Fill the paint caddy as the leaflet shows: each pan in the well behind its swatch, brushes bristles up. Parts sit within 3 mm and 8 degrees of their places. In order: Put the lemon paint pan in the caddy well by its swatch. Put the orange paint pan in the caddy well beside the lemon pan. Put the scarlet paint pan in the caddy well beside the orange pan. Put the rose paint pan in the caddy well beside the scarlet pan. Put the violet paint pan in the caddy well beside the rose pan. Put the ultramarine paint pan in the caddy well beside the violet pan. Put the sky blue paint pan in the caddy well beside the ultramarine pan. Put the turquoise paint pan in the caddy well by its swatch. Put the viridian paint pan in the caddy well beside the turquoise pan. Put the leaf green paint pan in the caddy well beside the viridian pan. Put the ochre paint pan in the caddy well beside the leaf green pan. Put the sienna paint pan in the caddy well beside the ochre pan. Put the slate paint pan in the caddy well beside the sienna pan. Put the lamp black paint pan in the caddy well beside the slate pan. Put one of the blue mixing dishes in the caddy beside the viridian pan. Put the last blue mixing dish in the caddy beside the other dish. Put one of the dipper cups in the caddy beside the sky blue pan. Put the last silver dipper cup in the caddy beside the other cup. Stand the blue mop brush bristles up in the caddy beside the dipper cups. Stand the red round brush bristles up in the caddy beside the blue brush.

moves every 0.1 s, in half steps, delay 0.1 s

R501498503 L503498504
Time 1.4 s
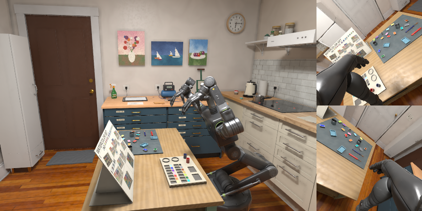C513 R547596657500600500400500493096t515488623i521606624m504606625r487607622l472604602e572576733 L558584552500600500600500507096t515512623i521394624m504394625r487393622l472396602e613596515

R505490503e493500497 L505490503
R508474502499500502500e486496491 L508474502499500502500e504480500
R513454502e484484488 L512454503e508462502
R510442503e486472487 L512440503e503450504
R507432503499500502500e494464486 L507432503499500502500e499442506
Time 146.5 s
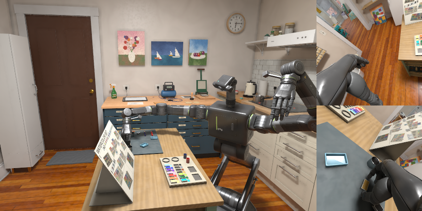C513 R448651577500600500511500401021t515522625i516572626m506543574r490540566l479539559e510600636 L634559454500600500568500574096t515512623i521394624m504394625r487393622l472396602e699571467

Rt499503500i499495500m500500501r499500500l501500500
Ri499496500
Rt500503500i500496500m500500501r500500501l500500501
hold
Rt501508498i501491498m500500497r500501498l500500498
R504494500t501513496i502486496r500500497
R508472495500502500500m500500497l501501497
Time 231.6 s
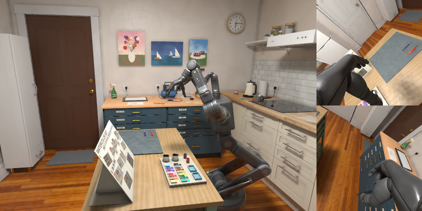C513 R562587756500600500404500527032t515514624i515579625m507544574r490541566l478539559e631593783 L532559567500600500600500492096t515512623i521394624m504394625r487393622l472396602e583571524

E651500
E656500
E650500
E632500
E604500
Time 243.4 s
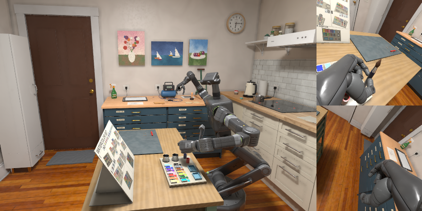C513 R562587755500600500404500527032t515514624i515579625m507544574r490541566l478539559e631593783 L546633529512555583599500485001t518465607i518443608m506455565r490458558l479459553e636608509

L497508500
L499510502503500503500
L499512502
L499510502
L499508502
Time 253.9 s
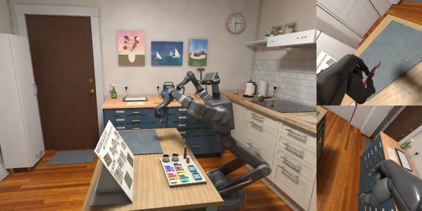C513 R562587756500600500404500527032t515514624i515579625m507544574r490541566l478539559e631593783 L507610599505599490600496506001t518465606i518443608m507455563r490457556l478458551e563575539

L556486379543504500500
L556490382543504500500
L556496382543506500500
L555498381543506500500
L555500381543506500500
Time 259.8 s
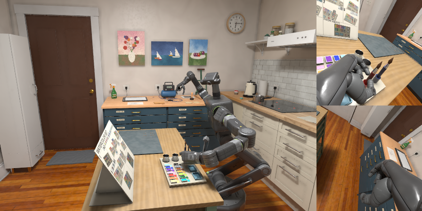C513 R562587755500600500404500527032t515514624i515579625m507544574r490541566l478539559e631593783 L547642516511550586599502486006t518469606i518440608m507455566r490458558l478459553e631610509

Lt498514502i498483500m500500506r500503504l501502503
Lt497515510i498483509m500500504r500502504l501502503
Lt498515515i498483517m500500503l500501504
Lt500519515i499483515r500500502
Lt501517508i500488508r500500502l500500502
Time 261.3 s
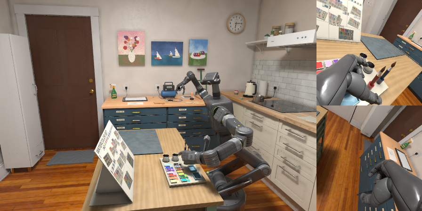C513 R562587755500600500404500527032t515514624i515579625m507544574r490541566l478539559e631593783 L546637508511550586599502487062t515506625i515401626m507456574r490460566l479461559e626608508

L501408496
L503400487
L505396473
L507418456
L511448438
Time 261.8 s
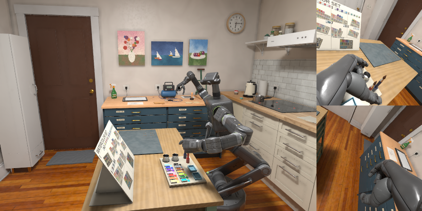C513 R562587755500600500404500527032t515514624i515579625m507544574r490541566l478539559e631593783 L547617504510550586599502487062t515506625i515401626m507456574r490460566l479461559e623605508

L511482438
L509498450
L506504471
hold
L501500498
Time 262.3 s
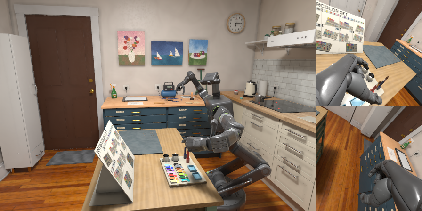C513 R562587755500600500404500527032t515514624i515579625m507544574r490541566l478539559e631593783 L549611492510550586599502487062t515506625i515400626m507456574r490460566l479461559e610599508

hold
hold
hold
hold
hold
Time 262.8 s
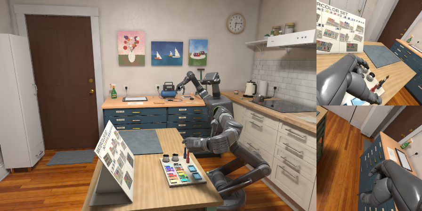C513 R562587755500600500404500527032t515514624i515579625m507544574r490541566l478539559e631593783 L549611492511550586599502486062t515506625i515400626m507456574r490460566l479461559e609598509

hold
hold
hold
hold
hold
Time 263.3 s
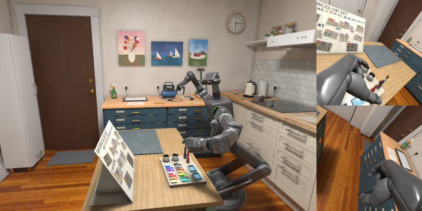C513 R562587755500600500404500527032t515514624i515579625m507544574r490541566l478539559e631593783 L549611492511550586599502486062t515506625i515400626m507456574r490460566l479461559e609598509

done
